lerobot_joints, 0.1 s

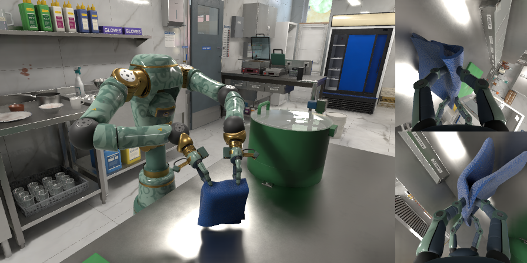R joints 51 61 -65 119 16 -70 -81, 461 -233 144, 79 -17 -59, -45 49 -75, 5, tips 0 3 96, 0 19 96. L joints 82 -3 -94 57 -109 33 19, 518 -183 145, 46 -60 -66, 45 -49 75, 7, tips 0 -3 96, 0 -21 96. Torso joints 466. Camera 784 -718 495, -57 75 -33, 80 61 1
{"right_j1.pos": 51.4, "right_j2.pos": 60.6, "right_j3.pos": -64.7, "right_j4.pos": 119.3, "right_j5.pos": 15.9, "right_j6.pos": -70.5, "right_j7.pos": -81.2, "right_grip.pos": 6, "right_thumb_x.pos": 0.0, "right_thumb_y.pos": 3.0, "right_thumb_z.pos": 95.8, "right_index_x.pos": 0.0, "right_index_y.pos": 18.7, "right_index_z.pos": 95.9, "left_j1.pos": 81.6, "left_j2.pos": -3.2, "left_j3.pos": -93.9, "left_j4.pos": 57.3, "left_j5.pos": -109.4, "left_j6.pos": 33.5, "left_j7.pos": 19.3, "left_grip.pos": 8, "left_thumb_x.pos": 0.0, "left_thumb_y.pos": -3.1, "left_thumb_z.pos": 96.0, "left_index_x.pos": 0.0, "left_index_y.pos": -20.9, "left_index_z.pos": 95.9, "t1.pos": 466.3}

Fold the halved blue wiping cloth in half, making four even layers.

{"right_j1.pos": 50.3, "right_j2.pos": 60.4, "right_j3.pos": -65.8, "right_j4.pos": 115.0, "right_j5.pos": 6.9, "right_j6.pos": -66.7, "right_j7.pos": -81.3, "right_grip.pos": 0, "right_thumb_x.pos": 0.0, "right_thumb_y.pos": 15.6, "right_thumb_z.pos": 87.9, "right_index_x.pos": 0.0, "right_index_y.pos": -0.2, "right_index_z.pos": 90.0, "left_j1.pos": 78.3, "left_j2.pos": -8.4, "left_j3.pos": -91.9, "left_j4.pos": 46.3, "left_j5.pos": -107.8, "left_j6.pos": 24.4, "left_j7.pos": 11.5, "left_grip.pos": 0, "left_thumb_x.pos": 0.0, "left_thumb_y.pos": -15.2, "left_thumb_z.pos": 87.9, "left_index_x.pos": 0.0, "left_index_y.pos": -1.0, "left_index_z.pos": 89.4, "t1.pos": 466.3}
